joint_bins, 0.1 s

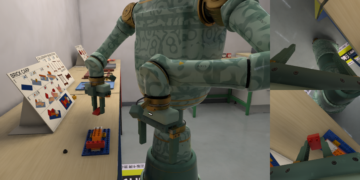R joints 30 39 -60 123 85 -123 -91, 301 -162 84, 0 -1 -100, -35 94 -1, 31. L joints 39 56 -63 121 90 -106 92, 336 256 107, 0 0 -100, 0 -100 0, 110. Torso joints 452. Base. Camera 678 628 410, -57 -78 -26, -80 59 -2

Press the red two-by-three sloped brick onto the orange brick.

137 113 123 114 131 124 104 0 128 128 128 128 128 128 128 255 128 128 128 128
